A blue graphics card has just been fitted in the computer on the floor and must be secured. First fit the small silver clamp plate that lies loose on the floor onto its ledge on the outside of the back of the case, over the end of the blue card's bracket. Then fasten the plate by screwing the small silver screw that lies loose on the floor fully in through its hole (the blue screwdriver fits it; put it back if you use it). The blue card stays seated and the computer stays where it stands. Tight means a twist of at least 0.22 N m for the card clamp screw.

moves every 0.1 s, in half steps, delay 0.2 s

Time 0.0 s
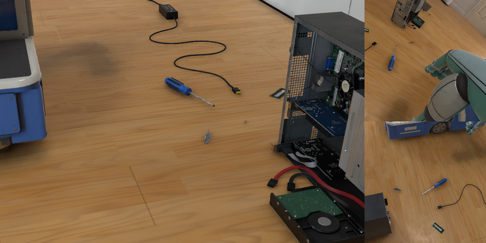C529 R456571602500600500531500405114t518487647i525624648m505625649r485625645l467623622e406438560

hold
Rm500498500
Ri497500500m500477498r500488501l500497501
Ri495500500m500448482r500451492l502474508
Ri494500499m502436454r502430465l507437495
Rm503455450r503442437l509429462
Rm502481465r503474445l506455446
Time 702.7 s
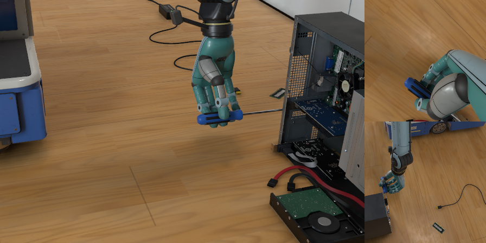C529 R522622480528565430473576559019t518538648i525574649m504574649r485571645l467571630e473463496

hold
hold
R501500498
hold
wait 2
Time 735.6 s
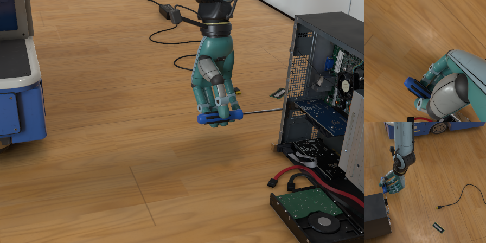C529 R523621480528564428473577558018t518538648i525575649m504574649r486571645l467571630e473463496

hold
hold
R497498498
R492498498
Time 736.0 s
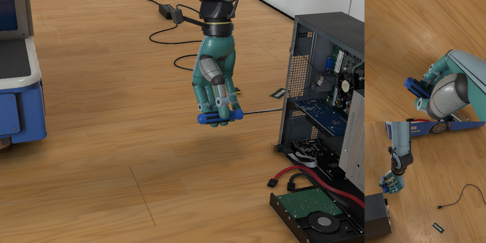C529 R523621480528565429472576559018t518538648i525575649m504574649r486571645l467571630e473463496

hold
R492500498
hold
hold
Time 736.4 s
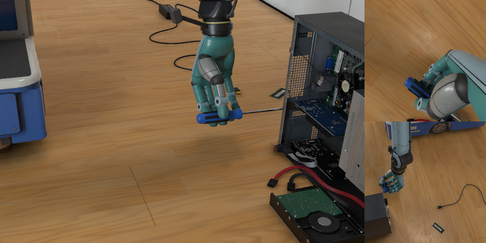C529 R522621479528565429473576559018t518538648i525575649m504574649r486571645l467571630e473462496

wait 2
R502500501
R505500503
hold
R503500502
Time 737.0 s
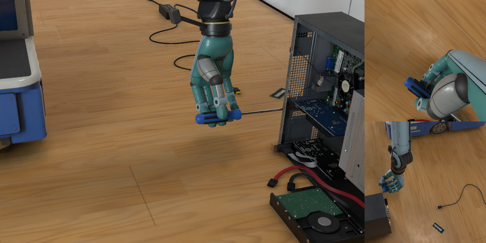C529 R522621479528565429473576559018t518538648i525575649m504574649r486571645l467571630e473462496

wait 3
R503500499
hold
hold
Rt501514496m501495498r499499500
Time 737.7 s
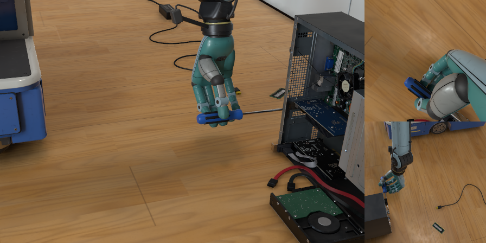C529 R523621479528565429473576559018t518538648i525575649m504574649r486571645l467571630e473463496

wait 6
R502498501
hold
hold
R502498501
hold
hold
hold
R501498498514500504500
R502496497528500508500t499514496r500498499
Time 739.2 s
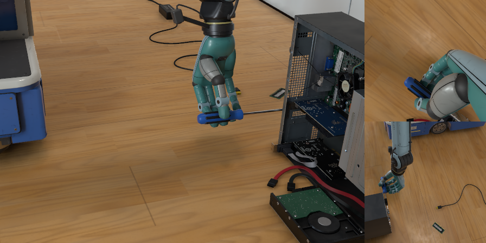C529 R523621480528565429473576559018t519538648i525575649m505574649r485571645l467571630e473463496

R502494492539500512500
R502494492544500513500
R504494490545500514500
R504494490548500513500
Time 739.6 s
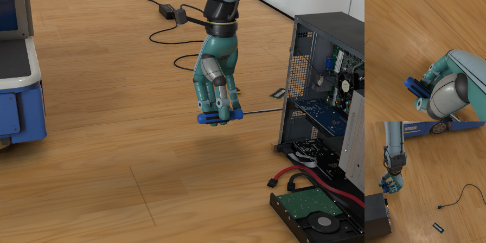C529 R523621479524577441469564570018t519538648i525575649m505574649r484571645l467571630e477459489

R505496491548500513500
R505496491548500513500
R506498494539500510500
hold
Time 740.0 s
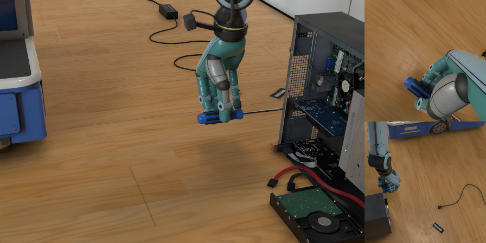C529 R523621479518590460465543583018t519538648i525575649m505574649r484571644l467571630e479459478

hold
hold
hold
R502498501
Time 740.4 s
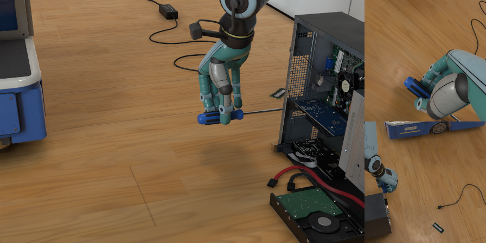C529 R523621479515594470464533587018t519538648i525575649m505574649r484571644l467571630e478461473

hold
R496498500
R492498498
R491500499
hold
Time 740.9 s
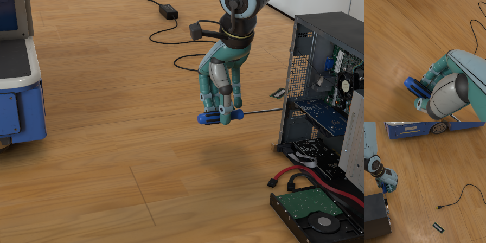C529 R523621479515594470464533587018t519538648i525575649m505574649r484571644l467571630e478461473

R496500500
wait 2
R503500499
R506500499
hold
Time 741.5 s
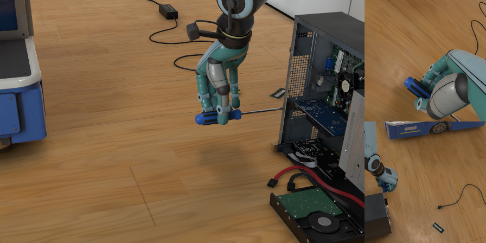C529 R522621479515594470464533587018t519538648i525575649m505574649r484571644l467571630e478461472

hold
hold
hold
R502500501
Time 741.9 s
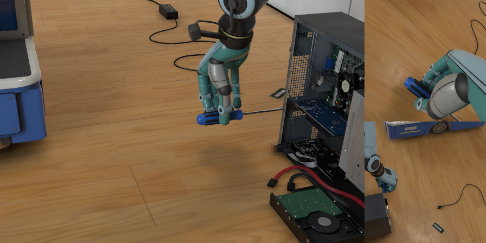C529 R523621478515594470464533587018t519538648i525575649m505574649r484571644l467571630e478461472

hold
hold
hold
R499500502
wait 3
R502498501
R504498500
hold
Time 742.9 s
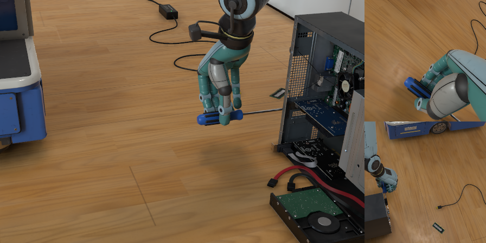C529 R523621479515594470464533587018t519538648i525575649m505574649r484571644l467571630e478461473

hold
Rt498514496r501498500
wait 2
R503498499514500504500
R503498495527500510500
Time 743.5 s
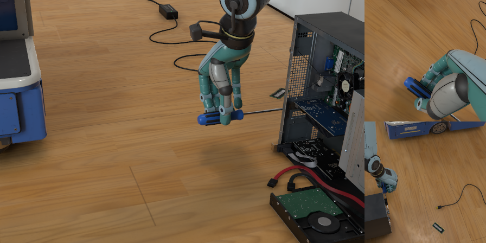C529 R523621479515594470464533587019t518538648i525575649m505574649r485571645l467571630e478462473

R505498491539500512500
R506498490545500514500
R506498490548500513500
R506500490548502513500
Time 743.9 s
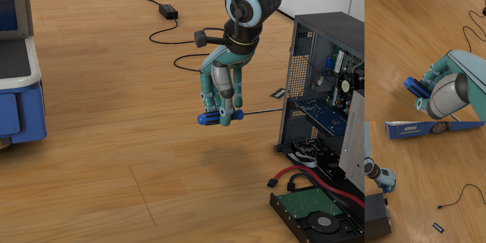C529 R523621479510599486462517591019t518538648i525575649m505574649r485571645l467571630e477467466

R506500490548502513500
R506500490545502514500
R504498490534500509500
hold
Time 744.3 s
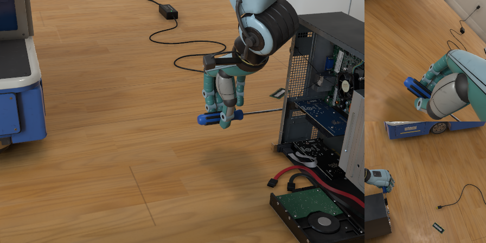C529 R523622479502599510462491592019t519538648i525575649m505574649r485571645l467571630e472481457

hold
hold
hold
hold
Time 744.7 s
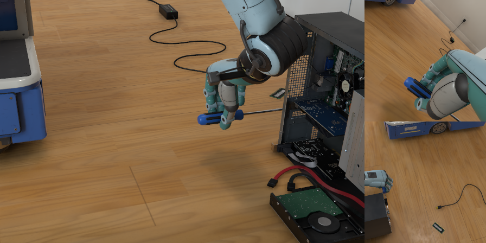C529 R523621478500598519462482591019t518538648i525575649m505574649r485571645l467571630e469488455

R494500499
R487500499
R485500498
hold
hold
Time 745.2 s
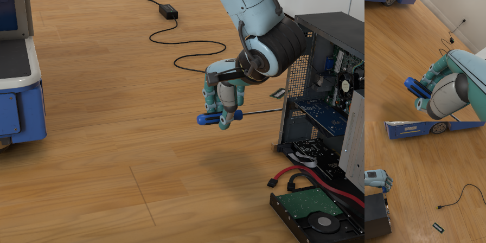C529 R522622478500598519463482591019t518538648i525575649m505574649r485571645l467571630e470487455

hold
R500498500
Rt499513496r500497499
R500498500498500499500
R500498504486500496500
R499498506470500491500
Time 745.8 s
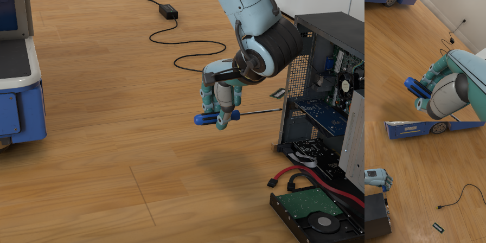C529 R521621478500598519463482591019t518538648i525575649m505574649r485571645l467571630e470486455

R498496511459500486500
R495496511451500484500
R496496510448500485500
R497496512448500485500
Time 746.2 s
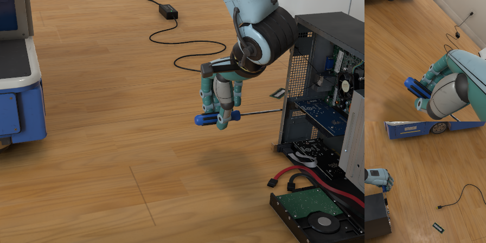C529 R522622478504600505462497593019t518538648i525575649m505574649r485571645l467571630e474474460

R498498511448500485500
R497498512448498485500
R497500512448498485500
R497500512448500485500
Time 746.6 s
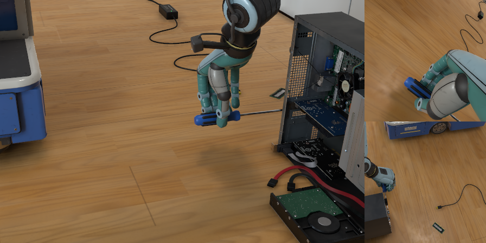C529 R521622478512597478463525590019t518538648i525575649m505574649r485571645l467571630e477462470

R498502511450500486500
R500502512453500485500
R500502512455500486500
R500504512456500484500e480514575
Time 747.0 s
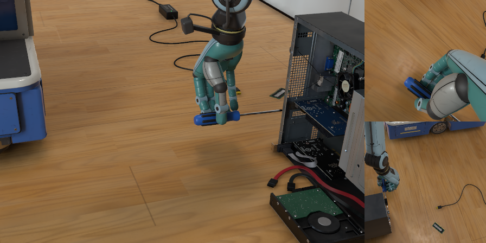C529 R521622478520586453466551579019t518538648i525575649m505574649r485571645l467571630e478458483

R500504512456500484500
R498506511453498485500t499514496r501497499
R499506509449498483500
R502506508448500482500
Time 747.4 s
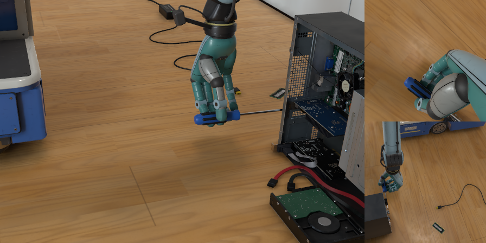C529 R521622479525572435470570565019t518538648i525575649m505574649r485571645l467571630e475461494

R503506507446500481500
R504506505446500481500
R501508506446500481500
R500508504446500481500
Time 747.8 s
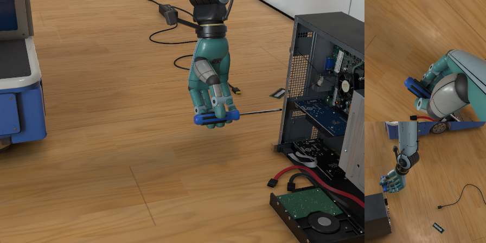C529 R521622480530553421476585548019t518538648i525575649m505574649r486570645l467571630e469468501

R500506504451498484500
R501504503465498488500
hold
hold
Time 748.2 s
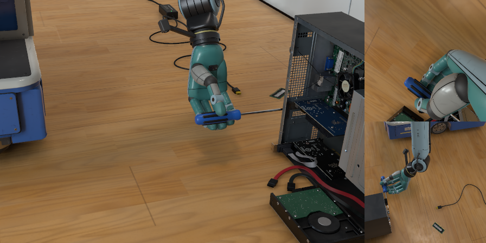C529 R522622480534525409484597520019t518538648i525575649m505574649r486570645l467571630e460485511

hold
hold
hold
R503500499
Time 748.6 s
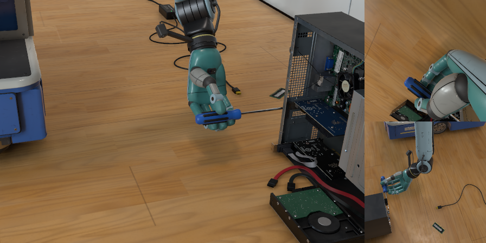C529 R522622480535519408487598515019t518538648i525575649m505574649r486570645l467571630e459488511

R506500499
hold
hold
hold
hold
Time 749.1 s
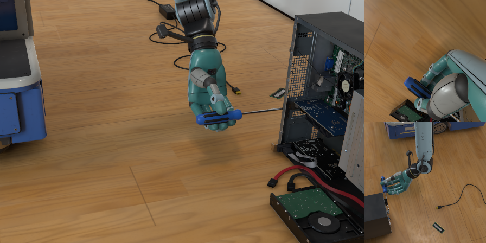C529 R522622480535518408487598515019t518538648i525575649m505574649r486570645l467571630e459488511

hold
R503498499
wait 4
R502498501
hold
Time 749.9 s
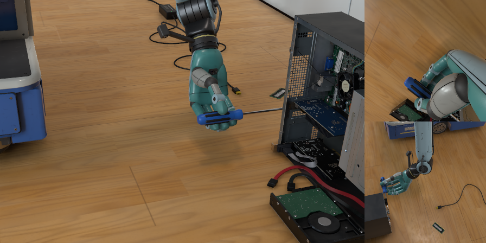C529 R523622480535518408487598515019t518538648i525575649m505574649r486570645l467571630e459488511

R503498502
Rt500514496
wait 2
R503496499514500504500
R501494498528500508500
R502490497539500512500
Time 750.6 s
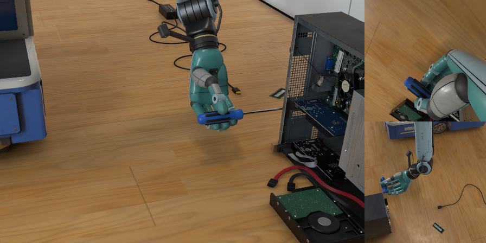C529 R523622480535519408486598515019t519538648i525575649m505574649r486570645l467571630e459488511

R503488495545500514500
R503488495547502515500
R502488492549502516500
R502490492549502516500
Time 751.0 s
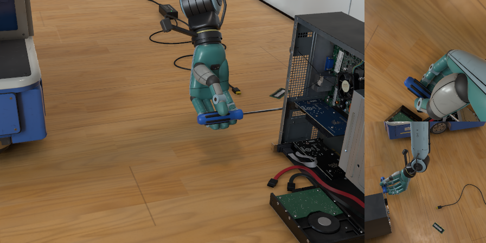C529 R523622480533538414480592533019t519538648i525575649m505574649r486570645l467571630e466475506

R502490492547502515500
R504492493534502509500
hold
hold
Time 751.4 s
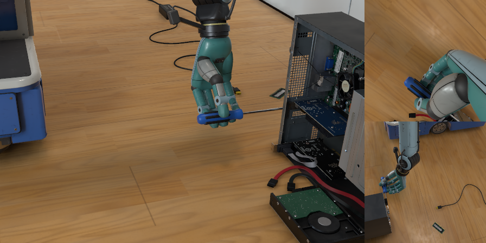C529 R523621480529560426473580554019t519538648i525575649m505573649r486570645l467571630e473464498

R501498498504500500500
hold
hold
hold
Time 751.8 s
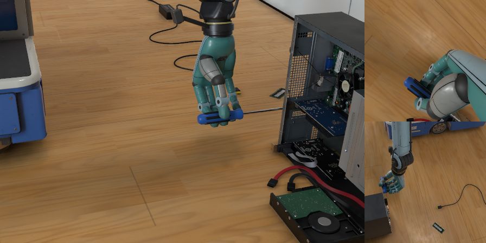C529 R523621480528565429472576559019t519538648i525575649m505574649r486570645l467571630e474463496

R497498498
R492498498
R490500496
hold
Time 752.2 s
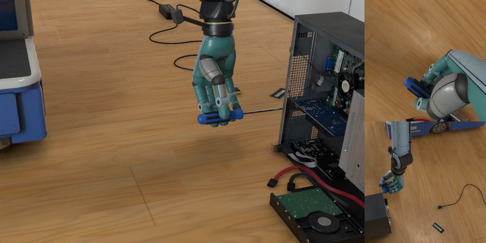C529 R523621479528565430472576559019t519538648i525575649m505574649r486570645l467571630e474462496

R496500500
hold
hold
R502500501
